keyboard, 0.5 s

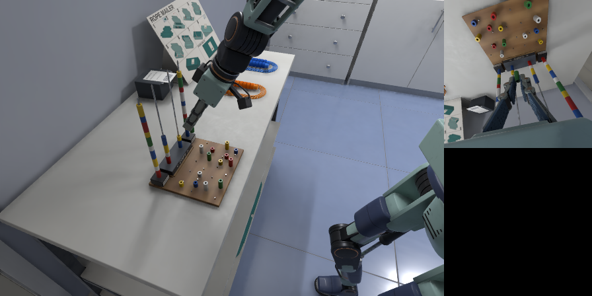R -87 435 549, -47 87 16, -35 -1 -94, 12. Camera 1379, -1 70 72, 100 1 0

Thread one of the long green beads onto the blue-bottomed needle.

> a5 r110 w12 x3
